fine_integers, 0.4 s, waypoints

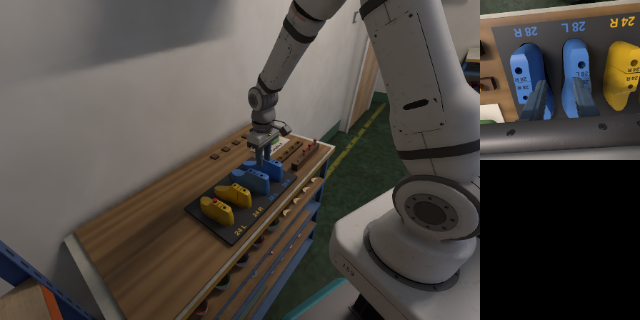R 131 -439 141, 1 0 -100, 94 35 1, 33. Base. Camera 462 78 589, -34 -74 -58, -88 47 -8
13118,-43947,14108,17923,25716,132,3335,0,0,0

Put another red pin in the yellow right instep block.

-3407,-46970,12678,17953,25755,59,3335,-12,-1,4
